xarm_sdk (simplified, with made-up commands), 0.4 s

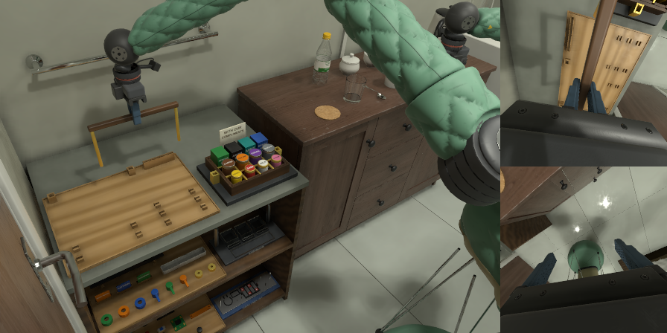R 631 -114 1018, 0 0 -100, 0 -100 0, 110. L 672 841 993, 0 1 -100, -95 -30 0, 16. Base. Camera -303 789 1609, 73 -22 -65, -26 -96 3
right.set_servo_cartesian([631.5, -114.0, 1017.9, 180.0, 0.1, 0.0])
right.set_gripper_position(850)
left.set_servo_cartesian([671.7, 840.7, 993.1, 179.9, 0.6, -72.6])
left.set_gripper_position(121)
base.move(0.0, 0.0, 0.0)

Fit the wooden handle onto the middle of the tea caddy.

right.set_servo_cartesian([631.6, -114.3, 1017.8, 180.0, 0.1, 0.0])
left.set_servo_cartesian([665.0, 737.3, 993.0, 179.6, 0.4, -72.6])
left.set_gripper_position(2)
base.move(0.0, -0.1, 0.0)
